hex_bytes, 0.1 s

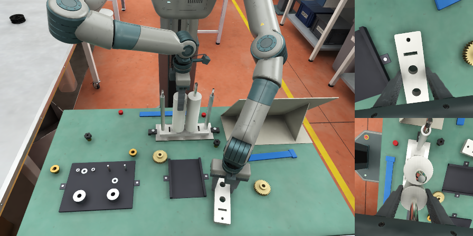R 34 641 670, -1 100 0, 7 0 -100, 56. L 207 826 386, 0 100 0, 99 0 -14, 58. Base. Camera 1602, 3 74 67, 100 -4 0

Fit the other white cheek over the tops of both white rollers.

8028058197FC7F580070B800800800800800800A12800800800
